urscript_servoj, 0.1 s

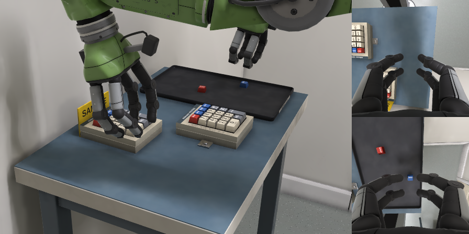R joints 3 -27 49 84 140 120 -134, 442 -214 62, 15 0 -99, -1 -100 0, 24, tips 18 -20 131, 18 20 131, -18 20 130, -18 -20 131. L joints 9 2 59 35 117 155 15, 478 250 102, -31 -10 -95, -2 99 -11, 30, tips 18 23 146, 18 -23 147, -18 -23 147, -18 23 147. Torso joints 819. Base. Camera 126 841 452, 38 -81 -44, -90 -44 2
servoj([0.0552, -0.4725, 0.8563, 1.4632, 2.4372, 2.0974, -2.3331]) # right
rq_move(207) # right
set_thumb([0.018, -0.020, 0.131]) # right
set_index([0.018, 0.020, 0.131]) # right
set_middle([-0.018, 0.020, 0.130]) # right
set_ring([-0.018, -0.020, 0.131]) # right
servoj([0.1648, 0.0424, 1.0350, 0.6143, 2.0395, 2.7131, 0.2604]) # left
rq_move(195) # left
set_thumb([0.018, 0.023, 0.146]) # left
set_index([0.018, -0.023, 0.147]) # left
set_middle([-0.018, -0.023, 0.147]) # left
set_ring([-0.018, 0.023, 0.147]) # left
set_torso([0.819])
set_base([0.000, 0.000, 0.0000])

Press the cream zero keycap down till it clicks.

servoj([0.0529, -0.4724, 0.8565, 1.4630, 2.4348, 2.0978, -2.3306]) # right
set_ring([-0.018, -0.021, 0.131]) # right
